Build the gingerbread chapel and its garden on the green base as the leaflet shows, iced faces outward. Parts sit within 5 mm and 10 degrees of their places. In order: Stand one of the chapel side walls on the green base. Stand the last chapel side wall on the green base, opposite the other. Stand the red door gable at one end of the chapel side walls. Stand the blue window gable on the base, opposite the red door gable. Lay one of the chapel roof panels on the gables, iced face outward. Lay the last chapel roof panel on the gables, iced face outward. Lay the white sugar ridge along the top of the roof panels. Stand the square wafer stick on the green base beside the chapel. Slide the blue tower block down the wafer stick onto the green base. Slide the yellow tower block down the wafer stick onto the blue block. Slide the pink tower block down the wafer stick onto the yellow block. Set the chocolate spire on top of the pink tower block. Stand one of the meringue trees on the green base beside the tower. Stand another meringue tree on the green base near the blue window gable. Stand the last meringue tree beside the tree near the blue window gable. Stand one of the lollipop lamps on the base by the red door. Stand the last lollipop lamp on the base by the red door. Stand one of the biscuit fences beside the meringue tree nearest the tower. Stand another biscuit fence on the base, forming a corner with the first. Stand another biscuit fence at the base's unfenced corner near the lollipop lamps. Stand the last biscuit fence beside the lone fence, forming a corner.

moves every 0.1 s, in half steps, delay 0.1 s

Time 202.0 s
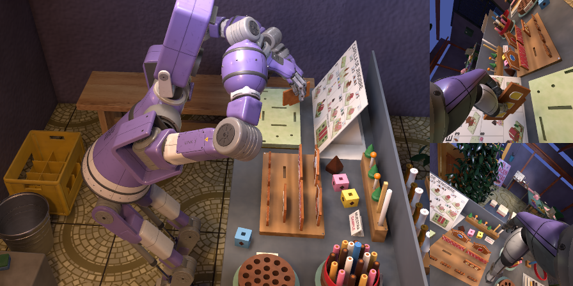C542 R540720552500600500599500489096t515488623i521606624m504606625r487607622e508709489 L567793653537592515464499593003t515464624i523445626m506446626r489456555e476747698

L468560591501552496500
L464568586501544496500
L462574578501536498500
L468570560502522500500
L475560539502512500500
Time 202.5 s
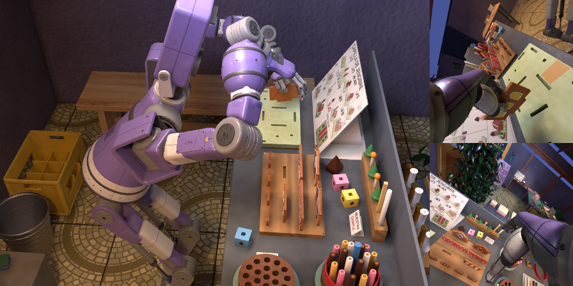C542 R540720552500600500599500489096t515488623i521606624m504606625r487607622e508709489 L558811679542591497508500600003t515464624i523445626m506446626r489456555e473749698

L487536520
hold
hold
L500500500
L500500500
